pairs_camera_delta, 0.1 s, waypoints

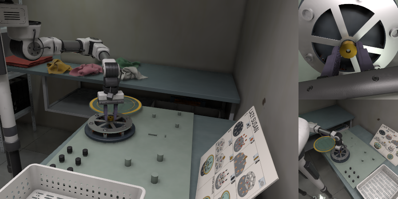R -179 81 1131, -7 93 36, -94 6 -33, 31. Base. Camera 579, 7 -93 -36

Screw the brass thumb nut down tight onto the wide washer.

position x=+1 y=+0 z=+0 rotation rx=-3.5 ry=+47.8 rz=+18.0 grip=-31 | base forward=+0 left=+0 turn_left=+0.0
